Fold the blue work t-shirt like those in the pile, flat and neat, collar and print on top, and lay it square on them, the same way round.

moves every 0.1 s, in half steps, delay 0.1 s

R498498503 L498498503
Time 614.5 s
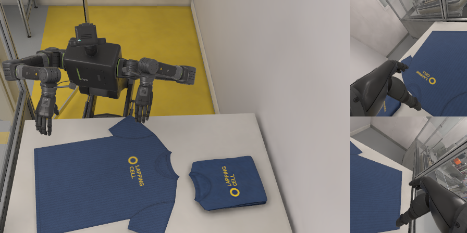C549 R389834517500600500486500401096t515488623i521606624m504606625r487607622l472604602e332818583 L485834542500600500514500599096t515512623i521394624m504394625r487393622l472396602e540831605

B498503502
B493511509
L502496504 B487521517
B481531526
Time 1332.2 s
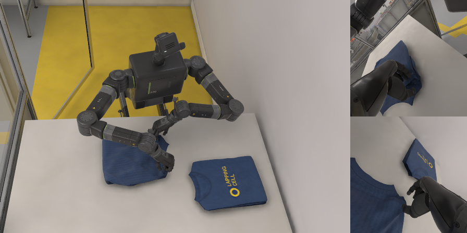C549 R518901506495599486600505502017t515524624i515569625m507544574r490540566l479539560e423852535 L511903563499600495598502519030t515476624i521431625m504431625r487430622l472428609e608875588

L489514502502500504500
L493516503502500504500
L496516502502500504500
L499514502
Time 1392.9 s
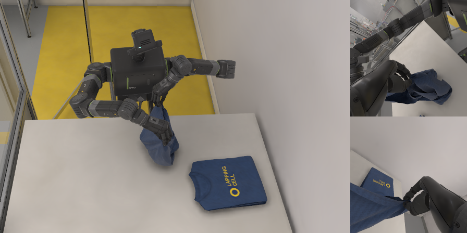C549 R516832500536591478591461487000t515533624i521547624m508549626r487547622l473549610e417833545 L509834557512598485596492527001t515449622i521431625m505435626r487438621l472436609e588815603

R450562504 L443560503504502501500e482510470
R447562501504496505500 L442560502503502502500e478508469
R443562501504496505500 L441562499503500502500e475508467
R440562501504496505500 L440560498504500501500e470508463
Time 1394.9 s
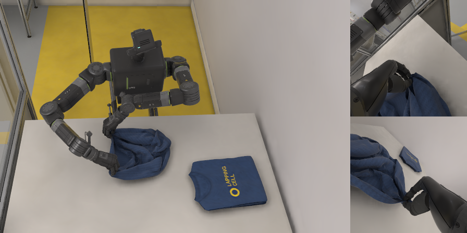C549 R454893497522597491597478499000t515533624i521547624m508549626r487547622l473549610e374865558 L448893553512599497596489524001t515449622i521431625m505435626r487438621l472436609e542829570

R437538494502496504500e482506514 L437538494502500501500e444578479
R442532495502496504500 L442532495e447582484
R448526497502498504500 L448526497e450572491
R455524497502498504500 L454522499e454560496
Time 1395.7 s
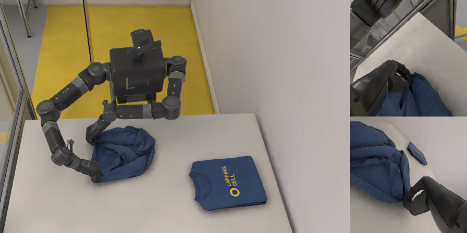C549 R433906494519598495598481502000t515533624i521547624m508549626r487547622l473549610e369868563 L427906551512599499596489524001t515449622i521431625m505435626r487438621l472436609e523851566

R492502501 L490502500
hold
hold
R500496503
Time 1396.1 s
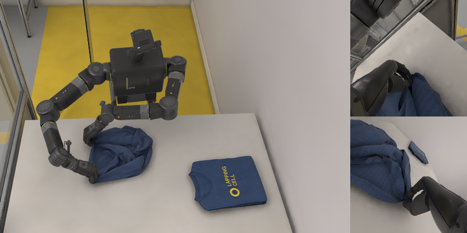C549 R430907494518598495598482502000t515533624i521547624m508549626r487547622l473549610e369868563 L424907551511599499596489524001t515449622i521431625m504435626r487438621l472436609e520852566

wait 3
L503498502
hold
L502498501
L502498501
hold
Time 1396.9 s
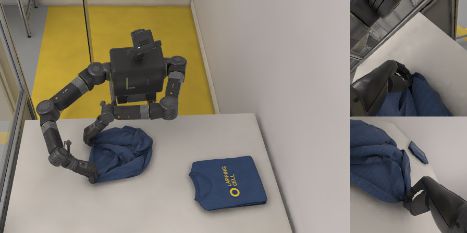C549 R430907494518598495598482502000t515533624i521547624m508549626r487547622l473549610e369868563 L424907551511599499596490524000t515449622i521431625m504435626r487438621l472436609e520852566

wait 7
Rt504533486
Rt503528488i499488494m497492495r500503500l499502500 Lt503482489i500513496m500509496r500499500l500499500
Rt501512496i500503499m497503498r500511501l496512501 Lt501502498i500506498m500502498r500495500l500495500
Rt500493500i501518501m497517500r499519501l498520501 Lt499524503i500499500m500494499r500491500l500490500
Rt501487501i501521501m498521500r500518500l500521500 Lt499528503i500496501m500492500r500491500l500491500
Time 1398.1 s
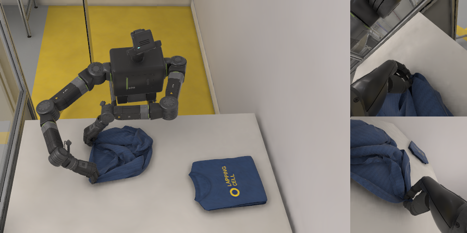C549 R430907494518598495598482502001t514535623i520551625m506552625r487554623l470557610e369868563 L424907551511599499596490524002t516452621i521432624m504436625r487435621l473433609e520852566

Rt500484502i501518500m498518500r501511499l503513499 Lt499528502i500494501m500492500
Rt500492501i500511500r501508499l502506499 Lt500513500i500497500m500496500l500498500
Ri500505500m500503500l501503499 Lt500504500m500499500
Ri500502500 Lt500499500
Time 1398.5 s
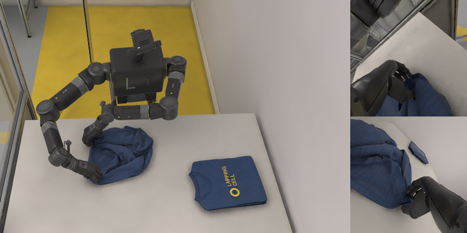C549 R430907494518598495598482502036t515521625i521572625m503572625r488571622l472574610e369868563 L424907551511599499596490524037t515480624i521427625m504427625r487427621l473426609e520852566

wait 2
Lt500499500r500502500l500502500
Lt500495500i500502500m500501500r500505500l500505500
Lt500492499i500504500m500502500
Lt500493499
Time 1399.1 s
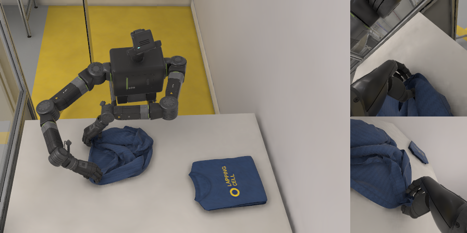C549 R430907494518598495598482502037t515521625i521573625m504572625r487573622l472575609e369868563 L424907551511599499596490524033t515476624i521429625m504428625r487431621l473429609e520852566

R502496501 L500492503m500502500r500503500l500503500
R502492501 L500484503t500500501m500502500
R502488501500502500500 L500472503499500502500r500503500l500503500
R500486503 L500464503499500504500t500508501i500496500m500497500r500493500l500493500
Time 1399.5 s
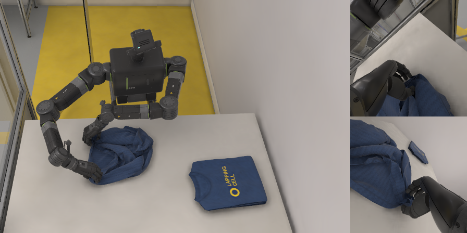C549 R430907494518598495598482502037t515521625i521573625m504572625r487573622l472575609e369868563 L424905551511599499596490524025t515472624i521431625m504431625r487434621l473432609e520852566

R499482502499502502500 L500456503
R499478502 L502450504499498504500t500505500
R497476500500502503500 L508444503499498504500
R497474500500502503500 L518442503499496504500e519470501
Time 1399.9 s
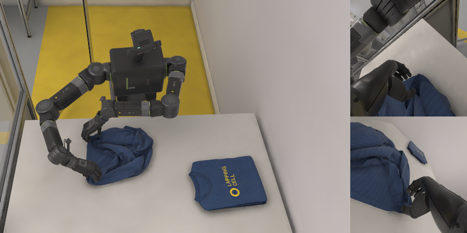C549 R430903494517598495599483501037t515521625i521573625m504572625r487573622l472575609e368867563 L424897551508600498597493525036t515478624i521428625m504427625r487427621l473425609e521849566

R497470500500502503500 L536438501501492506500e535448503
R496468502500502503500 L556436504501490506500e555442505
R495468504500506503500 L576436504501490506500
R492468504500508503500 L591438507501492506500
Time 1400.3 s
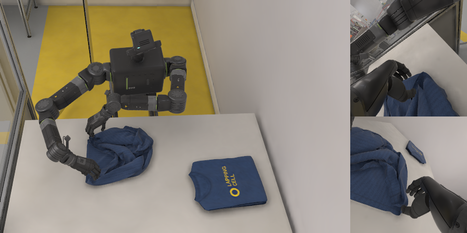C549 R429898494515599495599485499037t515521625i521573625m504572625r487573622l472575609e368865563 L432885551504600499595496530036t515478624i521427625m504427625r487427621l473425609e529840567

R491470506500512503500 L600446506501490506500
R489470505500516500500 L600456506501490506500
R488472506501518498500 L595464505501490506500
R485470507501520498500 L593470505499490504500
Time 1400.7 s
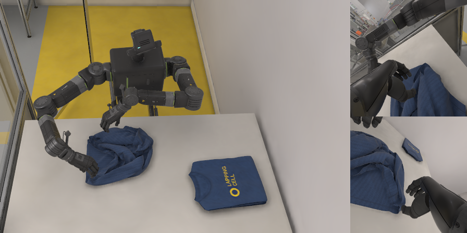C549 R427893494514599494598486490037t515521625i521573625m504572625r487573622l472575609e366862565 L451875552500600499593500536036t515478624i521427625m504427625r487427621l473425609e549836569

R486470509503520500500 L590474506499490504500
R483472510502520501500 L590478506499490504500
R482472512500518500500 L594478504498490503500
R481474513501518498500 L595480505498490503500e582504547
